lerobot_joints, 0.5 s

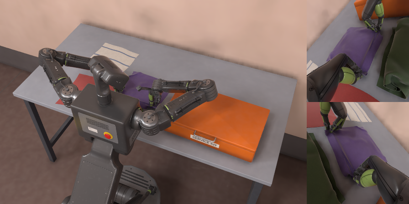R joints 103 39 -118 129 61 -52 75, 366 -67 26, -21 2 -98, 86 48 -18, 0, tips 16 39 124, 20 50 126, 4 48 125, -13 47 121, -28 49 109. L joints 100 59 -115 125 80 -44 30, 373 149 26, -23 -2 -97, -73 67 15, 0, tips 15 -39 125, 21 -51 126, 4 -48 125, -13 -47 122, -28 -49 109. Torso joints 334. Base. Camera -876 -674 1562, 61 29 -74, 41 -91 -2
{"right_j1.pos": 103.5, "right_j2.pos": 38.9, "right_j3.pos": -117.9, "right_j4.pos": 128.6, "right_j5.pos": 60.8, "right_j6.pos": -51.9, "right_j7.pos": 74.6, "right_grip.pos": 0, "right_thumb_x.pos": 15.7, "right_thumb_y.pos": 38.7, "right_thumb_z.pos": 124.1, "right_index_x.pos": 20.3, "right_index_y.pos": 50.1, "right_index_z.pos": 125.6, "right_middle_x.pos": 4.0, "right_middle_y.pos": 47.6, "right_middle_z.pos": 124.6, "right_ring_x.pos": -12.8, "right_ring_y.pos": 47.1, "right_ring_z.pos": 121.4, "right_little_x.pos": -27.9, "right_little_y.pos": 49.0, "right_little_z.pos": 109.4, "left_j1.pos": 100.2, "left_j2.pos": 59.1, "left_j3.pos": -115.4, "left_j4.pos": 125.3, "left_j5.pos": 79.8, "left_j6.pos": -44.1, "left_j7.pos": 29.6, "left_grip.pos": 0, "left_thumb_x.pos": 15.2, "left_thumb_y.pos": -39.3, "left_thumb_z.pos": 124.8, "left_index_x.pos": 20.6, "left_index_y.pos": -51.4, "left_index_z.pos": 125.9, "left_middle_x.pos": 3.6, "left_middle_y.pos": -48.5, "left_middle_z.pos": 125.4, "left_ring_x.pos": -13.0, "left_ring_y.pos": -47.4, "left_ring_z.pos": 121.7, "left_little_x.pos": -27.8, "left_little_y.pos": -48.6, "left_little_z.pos": 109.2, "t1.pos": 334.2, "forward.pos": 0.0, "left.pos": 0.0, "turn_left.pos": 0.0}

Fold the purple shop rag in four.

{"right_j1.pos": 103.2, "right_j2.pos": 38.8, "right_j3.pos": -118.0, "right_j4.pos": 128.7, "right_j5.pos": 60.3, "right_j6.pos": -52.0, "right_j7.pos": 74.9, "right_grip.pos": 0, "right_thumb_x.pos": 16.2, "right_thumb_y.pos": 45.2, "right_thumb_z.pos": 120.6, "right_index_x.pos": 20.8, "right_index_y.pos": 51.6, "right_index_z.pos": 124.5, "right_middle_x.pos": 4.0, "right_middle_y.pos": 54.6, "right_middle_z.pos": 124.6, "right_ring_x.pos": -13.3, "right_ring_y.pos": 57.1, "right_ring_z.pos": 122.5, "right_little_x.pos": -29.4, "right_little_y.pos": 60.0, "right_little_z.pos": 110.4, "left_j1.pos": 100.0, "left_j2.pos": 59.3, "left_j3.pos": -115.6, "left_j4.pos": 125.3, "left_j5.pos": 79.4, "left_j6.pos": -44.0, "left_j7.pos": 29.6, "left_grip.pos": 0, "left_thumb_x.pos": 16.2, "left_thumb_y.pos": -46.3, "left_thumb_z.pos": 120.3, "left_index_x.pos": 21.1, "left_index_y.pos": -51.4, "left_index_z.pos": 124.4, "left_middle_x.pos": 4.1, "left_middle_y.pos": -55.5, "left_middle_z.pos": 124.4, "left_ring_x.pos": -13.5, "left_ring_y.pos": -57.4, "left_ring_z.pos": 122.7, "left_little_x.pos": -29.8, "left_little_y.pos": -59.7, "left_little_z.pos": 110.2, "t1.pos": 334.2, "forward.pos": -0.2, "left.pos": -0.1, "turn_left.pos": 0.0}
